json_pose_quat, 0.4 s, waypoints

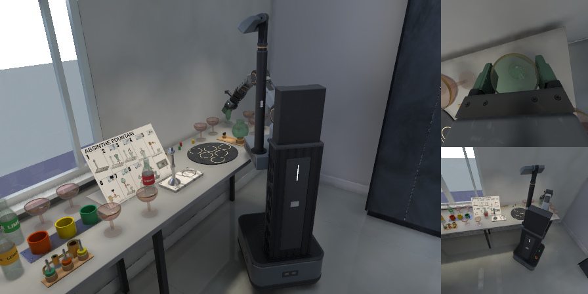R 695 213 130, 45 40 -80, 66 -75 -1, 71. Base. Camera -1538 587 811, 91 -13 -40, -15 -99 -2
{"arm": {"position": [0.695, 0.213, 0.130], "rotation": [0.115, -0.887, -0.332, -0.299], "gripper": 0.071}, "base": [0.000, 0.000, 0.000]}

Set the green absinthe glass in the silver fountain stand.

{"arm": {"position": [0.555, 0.244, 0.209], "rotation": [0.150, -0.839, -0.440, -0.284], "gripper": 0.069}}
